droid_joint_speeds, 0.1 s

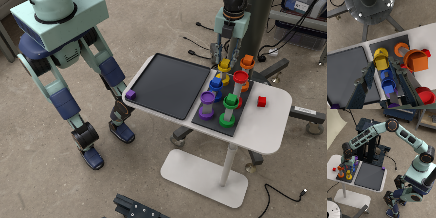R joints -11 61 39 75 -40 58 -52, 535 332 828, 0 0 -100, 95 33 0, 39. Torso joints 343. Base. Camera 933 -329 1519, -46 40 -79, 71 70 -6

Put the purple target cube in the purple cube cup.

[0.00, -0.02, 0.01, 0.00, 0.01, 0.02, 0.00, 0.70, 0.001, 0.000, 0.000, 0.00]
